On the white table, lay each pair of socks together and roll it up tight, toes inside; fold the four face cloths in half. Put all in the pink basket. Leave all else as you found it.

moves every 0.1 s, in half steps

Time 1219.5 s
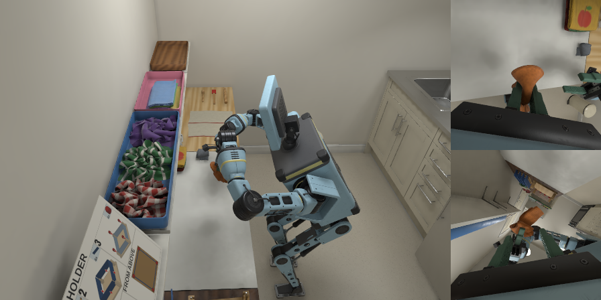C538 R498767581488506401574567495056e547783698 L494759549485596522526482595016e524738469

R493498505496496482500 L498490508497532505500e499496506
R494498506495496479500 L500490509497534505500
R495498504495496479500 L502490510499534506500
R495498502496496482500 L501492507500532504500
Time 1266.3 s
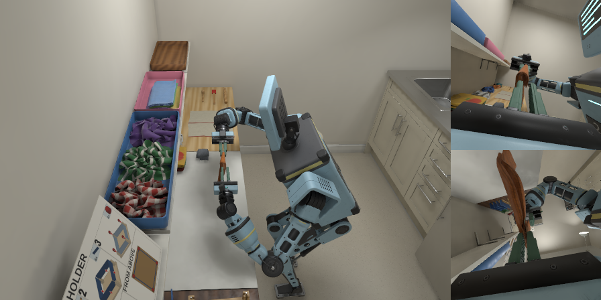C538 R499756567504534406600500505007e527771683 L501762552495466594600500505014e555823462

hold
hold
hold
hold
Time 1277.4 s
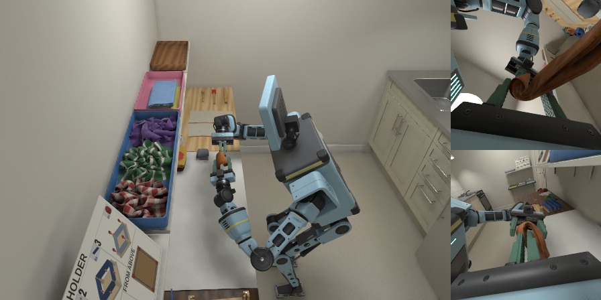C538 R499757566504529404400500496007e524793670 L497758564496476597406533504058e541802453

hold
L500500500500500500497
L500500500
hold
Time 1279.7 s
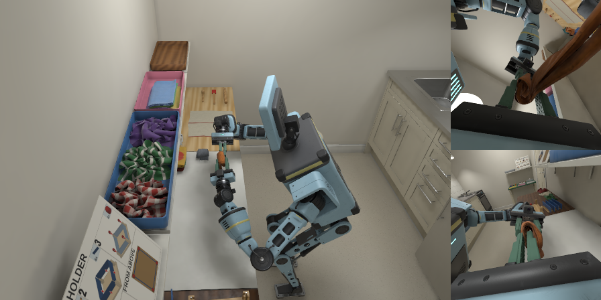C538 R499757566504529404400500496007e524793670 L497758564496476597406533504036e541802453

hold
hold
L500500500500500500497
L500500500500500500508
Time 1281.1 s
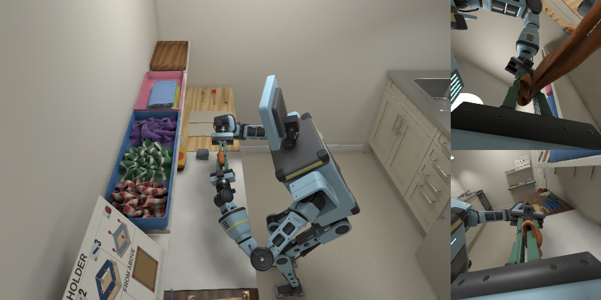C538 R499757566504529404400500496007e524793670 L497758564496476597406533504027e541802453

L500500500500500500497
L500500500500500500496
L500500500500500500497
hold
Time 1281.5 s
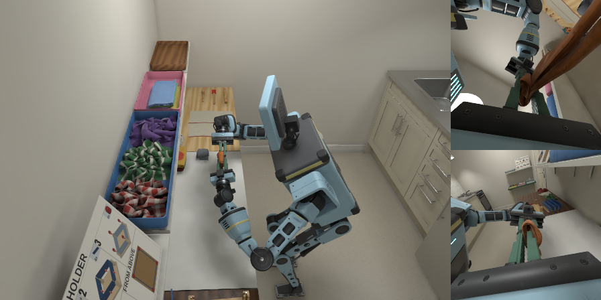C538 R499757566504529404400500496007e524793670 L497758564496476597406533504021e541802453

L500500500500500500497
hold
L500500500500500500497
hold
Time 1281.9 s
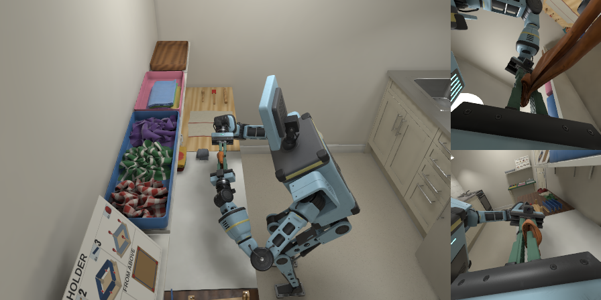C538 R499757566504529404400500496007e524793670 L497758564496476597406533504017e541803453

L500500500500500500497
hold
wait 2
L499500502500500500497
L499500502500500500508
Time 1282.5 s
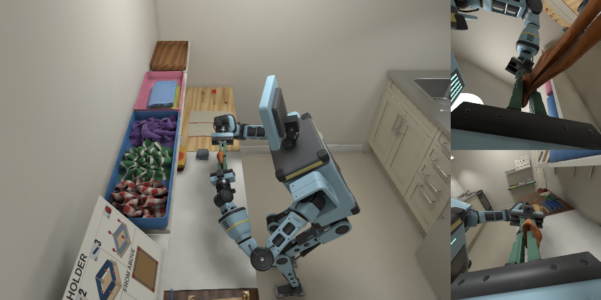C538 R499757566504529404400500496007e524793670 L497758564496476597406533504013e541803454

L500500500500498500508
hold
L500500500500500500500
hold
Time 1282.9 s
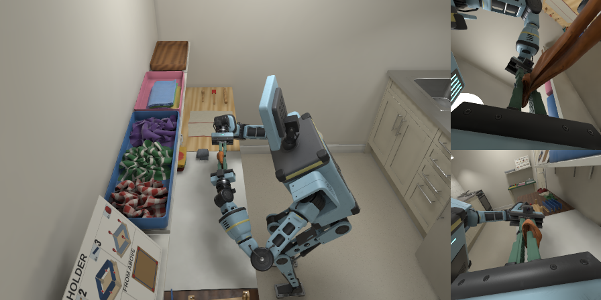C538 R499757566504529404400500496007e524793670 L497758564496476597406533504013e541803453

hold
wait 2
R500498500500500500507
hold
R500500500
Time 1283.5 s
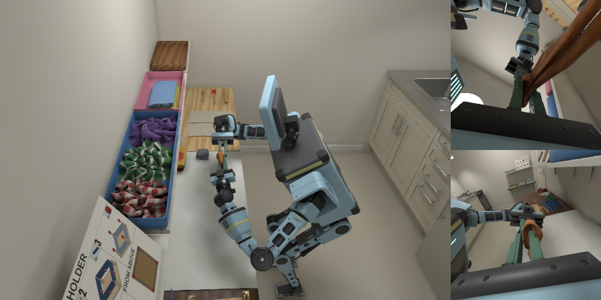C538 R499756566504529404400500496014e524792670 L497758564496476597406533504013e541803453

hold
R500500504
R499496511
R499494518
R500492525
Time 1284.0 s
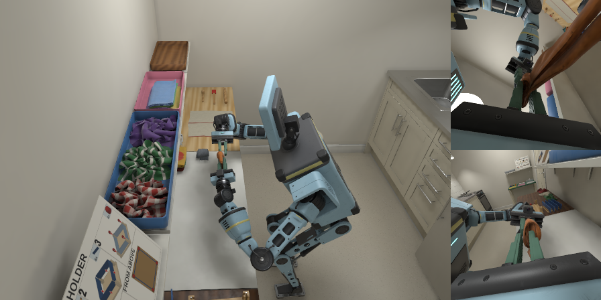C538 R499756569504529404400500496014e524792672 L497758564496476597406533504013e541803453

R500492530e512492520
R500492530e513492523
R500492530
R498492529
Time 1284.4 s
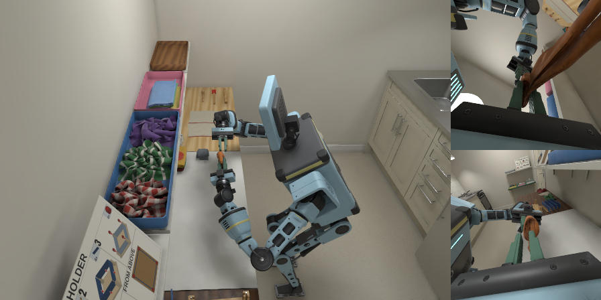C538 R499754575504529404400500496014e527791676 L497758564496476597406533504013e541803453

R497490526
R499494520
R501496512
hold
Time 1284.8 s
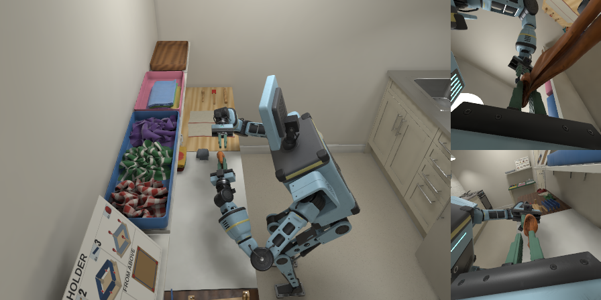C538 R498752579504529404400500496014e528790678 L497758564496476597406533504013e541803453

hold
hold
R499500502499500493500 L500500500501498507500
R499500502499502486503 L500500500499496515500
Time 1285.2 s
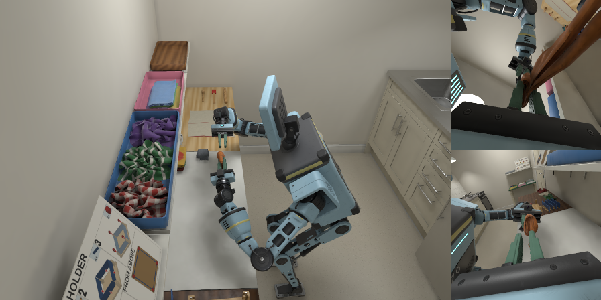C538 R498752580505529404400504496014e528790678 L497758564495476597405530503013e541803454

R501502503500506479500 L500500500498494524500
R500502504500508475505 L500500500497494530500
R500500504499508472500 L500500500499494531500
R497500505500506470500 L500500500499492531500
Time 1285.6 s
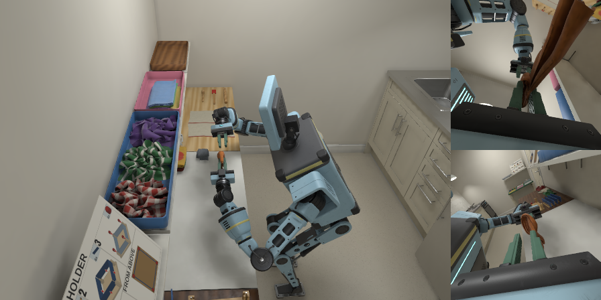C538 R498753580505528404403523502019e529790680 L497758564496476597400508498013e542805455

R498502504500506470500 L500500500498492533500
R500502504500508470504 L500500500498492533500
R500502504499508472500 L500500500499492531500
R500500504499506472500 L502500501499494531500
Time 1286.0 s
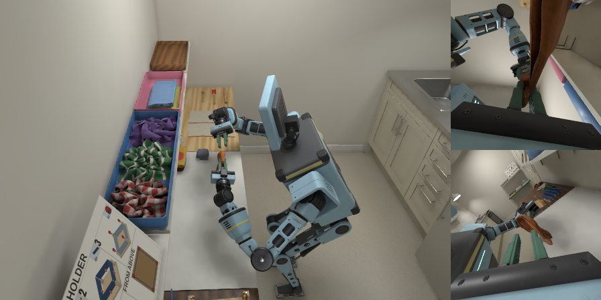C538 R498753581506527404410543507023e530789681 L497758564496477597402484492013e542807457

R500500504499506472500 L502500501499494531500
R500500504499508472505 L500500500499492531500
R500502504499508472500 L500500500498492533500
R500502504500506470500e508492511 L500500500498492533500
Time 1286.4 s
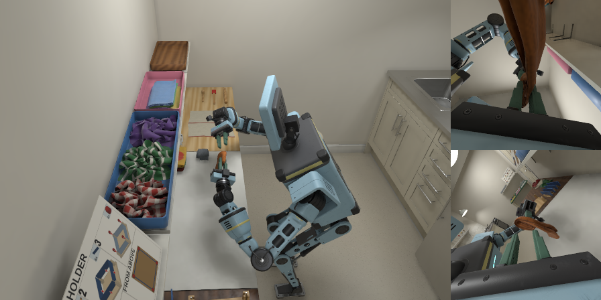C538 R498753582506525403422561511028e532789683 L497758564496477597409460487013e542810459

R498500504500506470500 L500500500497494530500
R498500504499508472504 L501500498497494530500
R500500504499508472500 L500500500499492531500
R500502504499508472500 L502500501498492533500
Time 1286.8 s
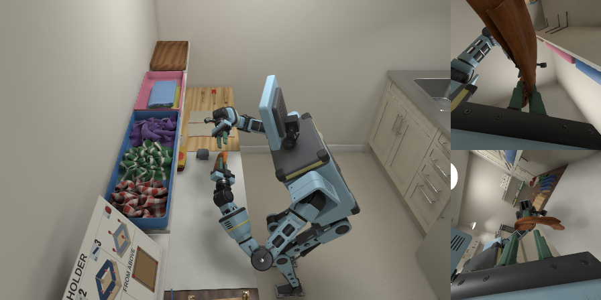C538 R498753583506524403438577515032e533788685 L497758564496478597422440483013e543812461

R497500505499508472500 L502500501498492533500
R498500504498506470504 L500500500498492533500
R500500504500506470500 L500500500499494531500
R500502504499508472500 L500500500499494531500
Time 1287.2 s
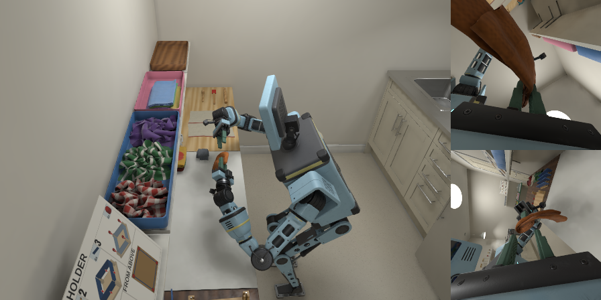C538 R497753584505522403457588518036e535787686 L497758564496478598440423481013e543814463

R500502504499508472500 L500500500499492531500e501504503
R498502504499506472504 L500498500499492531500
R498500504499506472500 L500498500498492533500
R498500504500508470503 L500500500498492533500
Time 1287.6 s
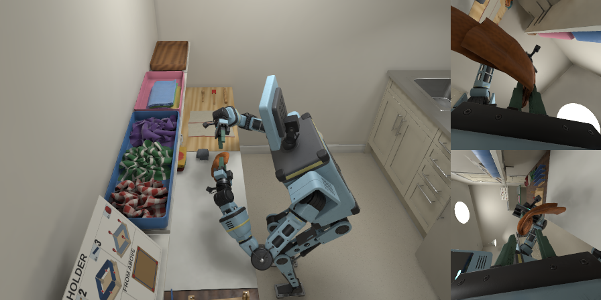C538 R497754585505521402478596519043e536786688 L497758564496479598462410479013e543815465

R498500504500506470500 L500500500497494530500
R499500502500504470500e504488509 L502500501497494530500
R499500502499506472500 L500500500499492531500
R499500502500506475500 L501500498500494530500
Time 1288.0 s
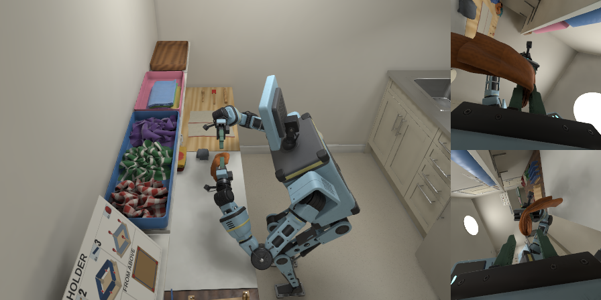C538 R497754586505520402500598520043e537784690 L498758564495479598485404479013e543817466

R499500502500502484500 L503500499499496520500
R500500500501500494503
hold
hold
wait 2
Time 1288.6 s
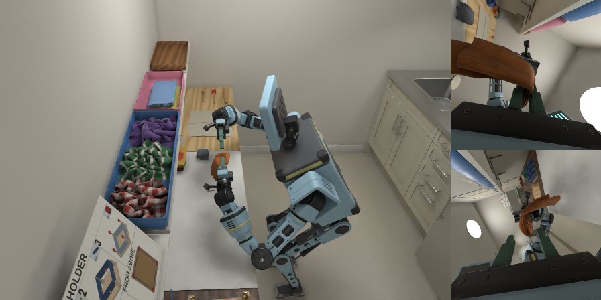C538 R497754586505520402505598520046e537783690 L498758564495480598491403479013e543817467

R499500502499502488500 L498500499500498513500
R499500502500504475504 L500500500499496527500
R497500501500506470500 L500500500499494531500
R497498501499506472503 L502500501498494533500
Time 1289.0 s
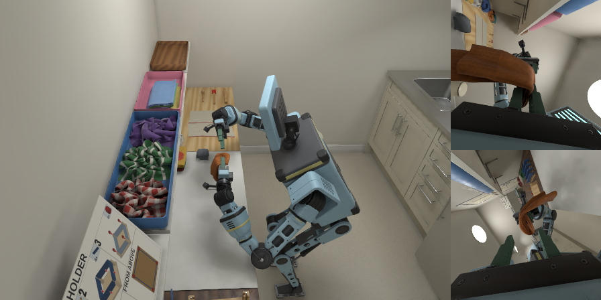C538 R497754586505519402520596520050e538782691 L498758564496480598506402480013e544818469

R499500502500504470500 L502500501498494533500
R499500502500504470503 L500500500499494531500
R499500502500506470500 L500500500499494531500
R499500502500506470500 L500500500498492533500
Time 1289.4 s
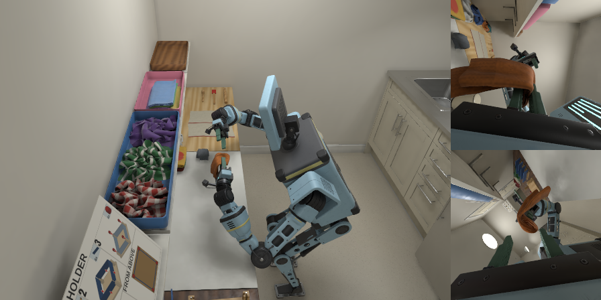C538 R496754586506518402541589519056e538781692 L498758564496480598531407482013e544820471

R499500502500504470500 L502500501498492533500
R497500501501504473505 L502500501498494533500
R497500501501506473500 L500500500499494531500
R499500502500506470500 L500500500499494531500
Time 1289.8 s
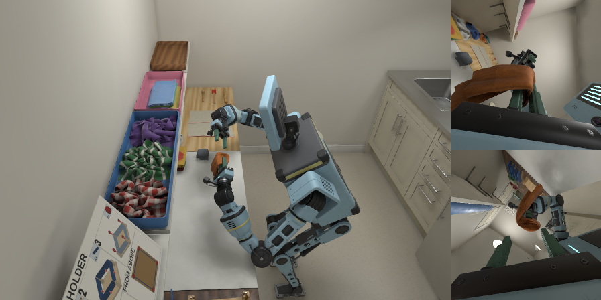C538 R496754586506517402560578517061e539780692 L498758564496481598554417486013e544821473

R499500502500504470500 L500500500498494533500
R496500503500504470505e505488507 L500500500498494533500
R496500503500506470500 L500500500499494531500
R496500503500506470500 L499500502499494531500
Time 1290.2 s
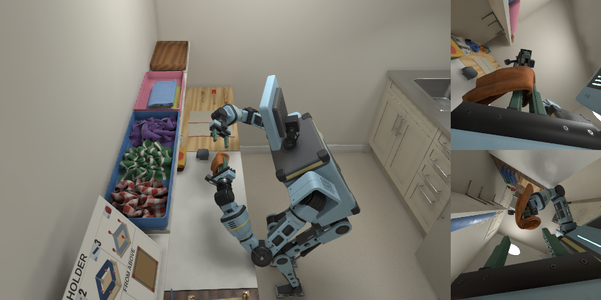C538 R496753587506516402577563515066e540778694 L498758563496481598573432490013e544822474

R496502500500504470500 L499502502499494531500
R495502502500504470505 L499500502498494533500
R495502502500506470500 L496502503498494533500
R495500502501506473503 L496500503499494531500
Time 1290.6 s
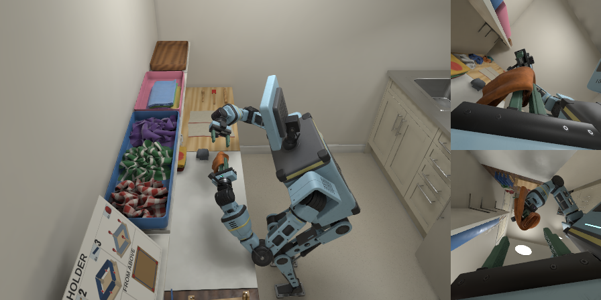C538 R496753587506516401589544512071e540777694 L499758563496482598588452495013e544823476

R492502502500504470500 L496500503499494531500
R492502502500504470500 L496500503499494531500e499500502
R492502502500506470500 L496502503498494533500
R492502502500506470505 L496500503498494533500
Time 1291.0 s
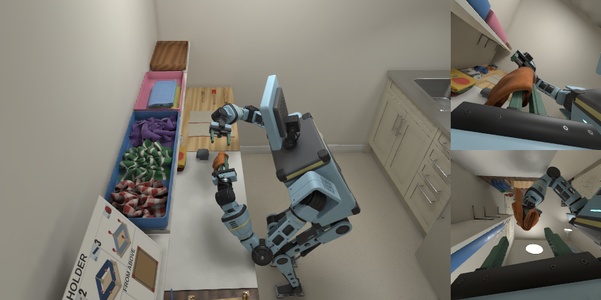C538 R496753588505515401597524508074e541775695 L499759564495483598597474500013e545823476

R493502501500504470500 L495498502498494533500
R490502502501504473500 L495500504499494531500
R489504503501504478500 L495500504500496525500
R492504502500504484500 L495502504500498516500
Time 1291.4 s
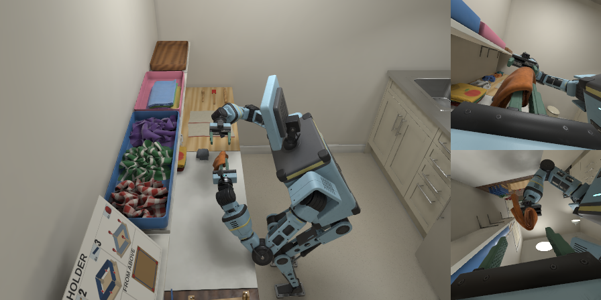C538 R495753588505515401600504505079e541774695 L499758563495483598600496505013e545824477

R493504501500502491500
L494502503501500503500
hold
hold
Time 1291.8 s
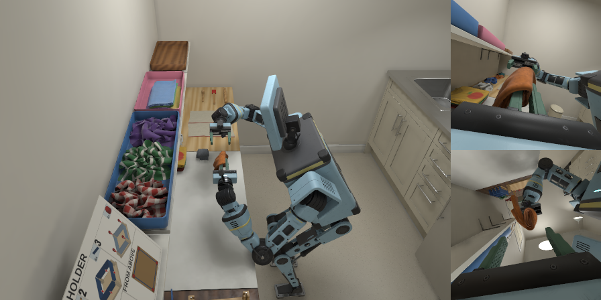C538 R496753588504515401600501504079e541774696 L499758563495483598600500506013e545824477

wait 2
R490504502
R486506501
R486506501
R488504501
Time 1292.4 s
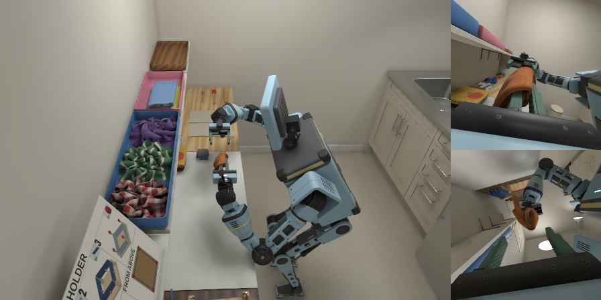C538 R495754588504515401600501504079e541774695 L499758563495483598600500506013e545824477

hold
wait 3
Le495484475
L495502504e491464441
hold
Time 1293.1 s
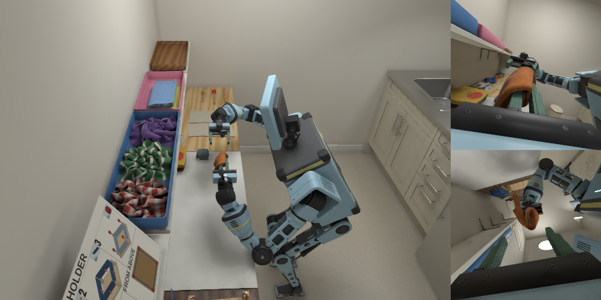C538 R494754588504514401600501504079e541774695 L499759564495483598600500505013e545824477

L494502499
hold
L494502499
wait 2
L494500499
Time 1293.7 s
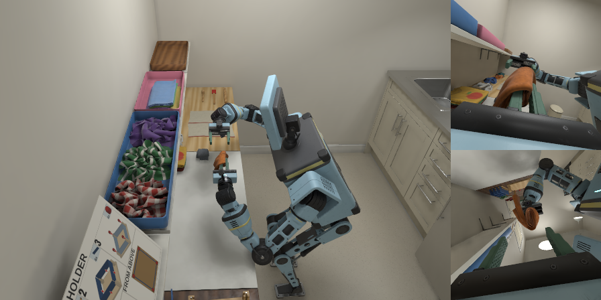C538 R494754588504514401600501504079e541774695 L499758564495483598600500505013e545824477

R495492497e497508494 L494490499e499492506
R495474497e494508486 L496474498e500476509
R497460501e492500482 L497456501e499462511
R502448501499500502500e491492479 L502448501e497454510
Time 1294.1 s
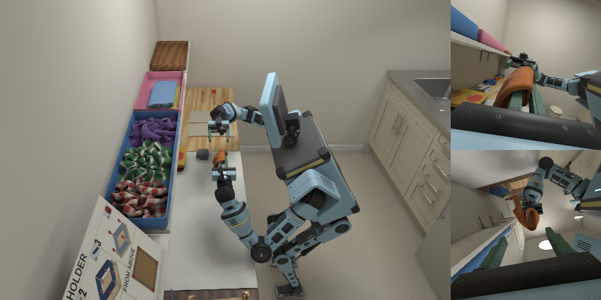C538 R493748588504514401600500504079e540775693 L498753564495483598600500505013e544819479

R503450499e493486480 L502450501e499454506
R501456498e493482483 L498454499e502456505
R498462499e496482482 L498460499e505460507
R497474501501500498500e500488484 L500472500e512466507
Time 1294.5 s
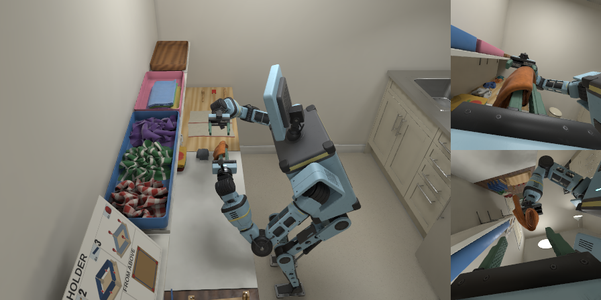C538 R494738588504514401600501504079e538771689 L499742564495483598600500505013e544809480

Re501500485 L499490502e514482508
L497502501
R498504499
hold
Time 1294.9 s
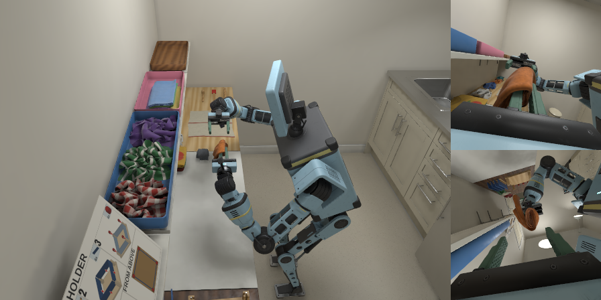C538 R493737588504514401600500504079e538772687 L498741564495483598600500505013e546807481

hold
hold
hold
hold
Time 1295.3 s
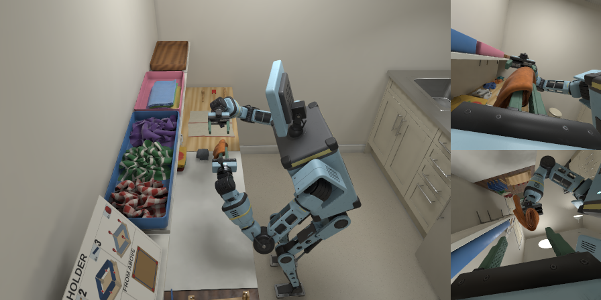C538 R493737588504514401600501504079e538771687 L498741564495483598600500505013e546807481

Le497484467
L500502500e493464433
Le491454423
Le492450430
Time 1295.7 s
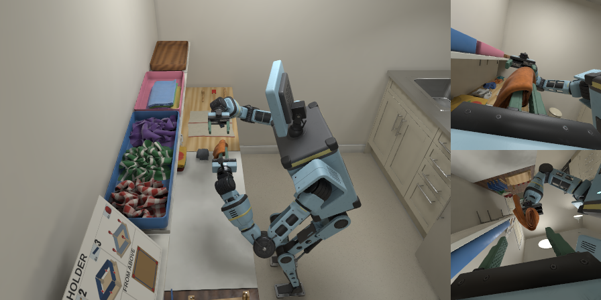C538 R493737588504514401600501504079e538772687 L498741564495483598600500505013e545801470

Le492446434
L501502498e493444442
Le495446450
L498500499e495446459
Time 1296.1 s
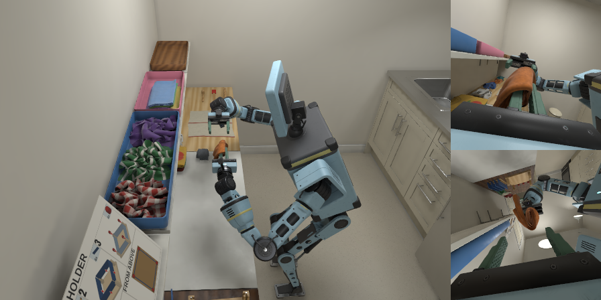C538 R493736588504514401600501504079e538771687 L499741564495483598600500505013e543789457

L498500499499500497500e495448463
L498502499e495450468
Le495452472
Le496454478
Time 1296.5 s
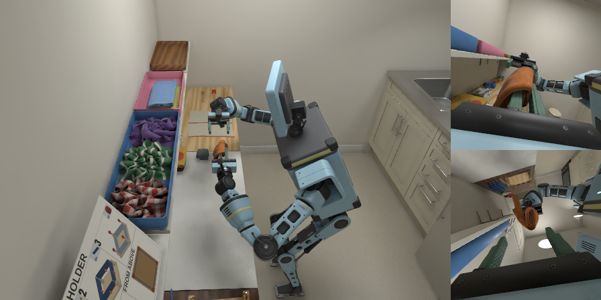C538 R493737588504514401600501504079e538772687 L498741564495483598600499505013e542778450

Le497458480
L500502500
hold
L500500500
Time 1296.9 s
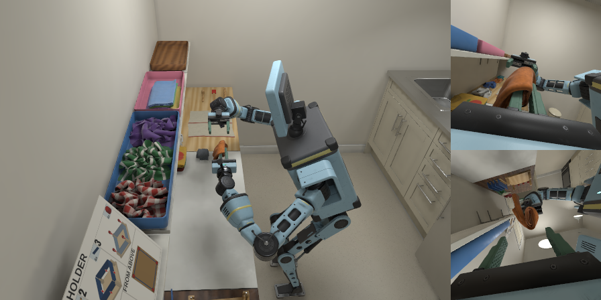C538 R493737588504514401600501504079e538771687 L498741564495483598600499505013e542773448

hold
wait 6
R504502493500500500497
R506504485503500499500
R509506475503500499497
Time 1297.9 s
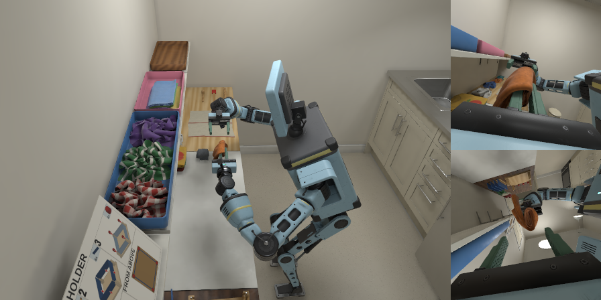C538 R494737586504515401600500504076e538771687 L498741564495483598600499505013e542773448

R512506470
R513508468503500499497
R511506467
R509506466503498499497
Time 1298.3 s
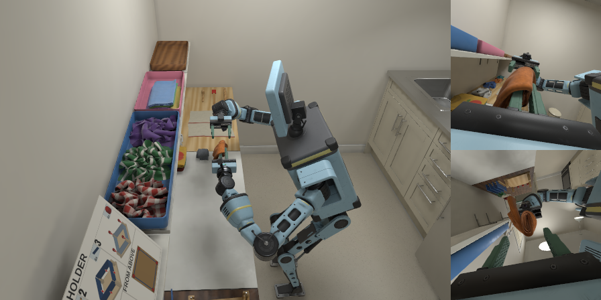C538 R497738580504517402600500504070e536771685 L498741564495483598600499505013e542773448

R509508466
R506506467500500500497
R504506468
R504506468500500500497
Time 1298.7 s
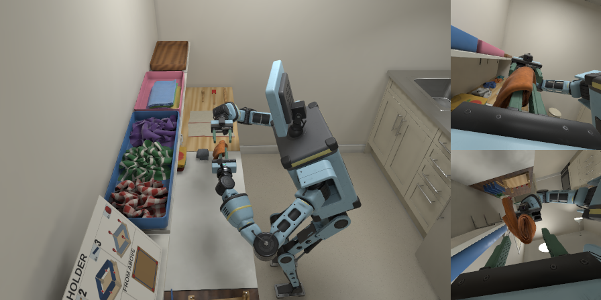C538 R498740572505517402600500505064e533772681 L498741564495483598600499505013e542773448

R503506470
R503506474500500500497
R502504479
R502502488500502500497
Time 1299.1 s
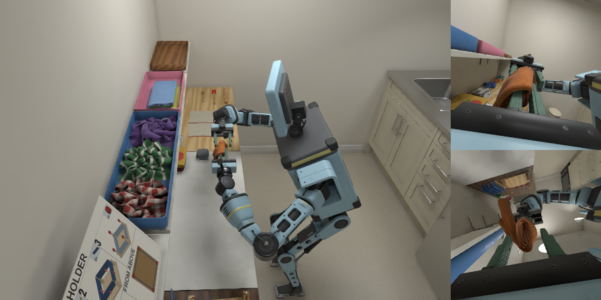C538 R499741566505517402600500505058e530772678 L498741564495483598600499505013e542773448

hold
R499500502500500500497
hold
R500500500500500500497
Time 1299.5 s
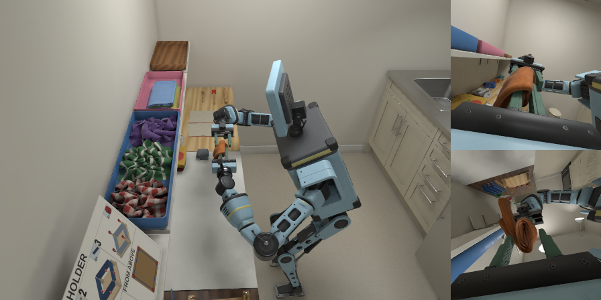C538 R499741566505517402600500505052e530772678 L498741564495483598600499505013e542773448

hold
R500500500500500500497
hold
R500500500500500500497
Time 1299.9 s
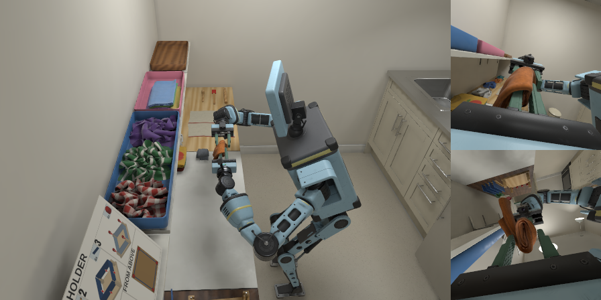C538 R499741566505518402600500505046e530772678 L498741564495483598600499505013e542773448

hold
R500500500500500500497
hold
hold
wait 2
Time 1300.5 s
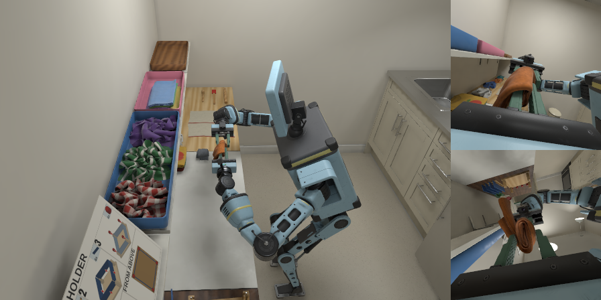C538 R499741566505518402600500505040e530772678 L498741564495483598600499505013e542773448

R503500499
R507498499
hold
hold
